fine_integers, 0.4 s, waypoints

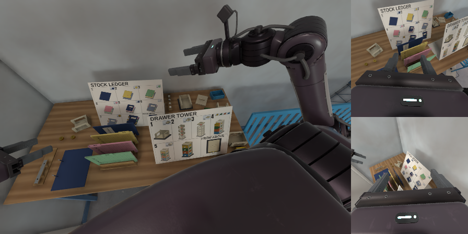R 446 -228 523, 72 57 -40, 62 -79 -2, 110. L 462 277 367, 51 -60 -61, -77 -64 0, 58. Base. Camera 117 -34 769, 50 -26 -83, -47 -88 0
44612,-22840,52261,-22282,-7504,-14518,11000,46206,27714,36725,22936,-10729,11217,5810,0,0,0

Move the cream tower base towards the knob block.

44977,-23091,51439,-22500,-7332,-14444,9800,46175,27880,36695,22944,-10714,11215,5810,1,-19,-2
